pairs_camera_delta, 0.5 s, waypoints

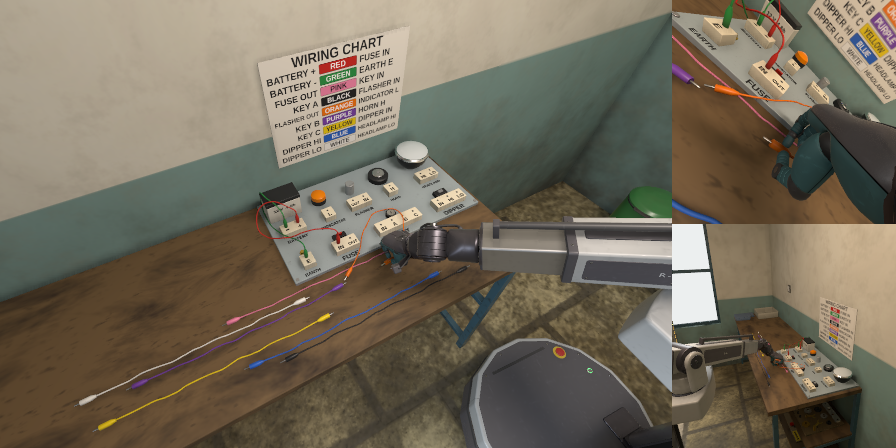R 162 106 977, 5 63 77, -50 -65 57, 0, tips 17 37 104, 19 57 104, 7 33 77, -9 29 70, -17 31 61. Base. Camera 841, -3 -65 -76

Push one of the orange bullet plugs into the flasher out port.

position x=+21 y=+32 z=+1 rotation rx=-0.3 ry=-7.7 rz=-9.9 thumb thumb_x=+0 thumb_y=+2 thumb_z=-1 index index_x=+0 index_y=-3 index_z=-1 middle middle_x=+0 middle_y=+0 middle_z=-1 ring ring_x=+0 ring_y=+0 ring_z=-3 little little_x=+1 little_y=+0 little_z=+0 | base forward=+0 left=+0 turn_left=+0.0
